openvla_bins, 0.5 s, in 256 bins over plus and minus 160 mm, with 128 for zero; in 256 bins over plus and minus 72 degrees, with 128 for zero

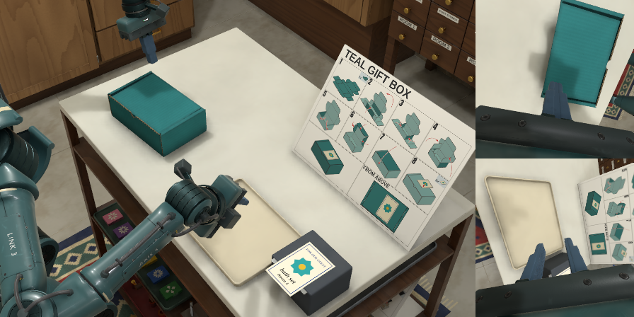R -4 98 1253, 37 12 92, 60 -79 -14, 34. L -217 -254 1634, 19 82 54, -73 49 -48, 0. Base. Camera 1108, -1 -71 -70

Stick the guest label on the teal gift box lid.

153 196 66 135 141 120 79 128 128 128 128 128 128 0 128 128 128
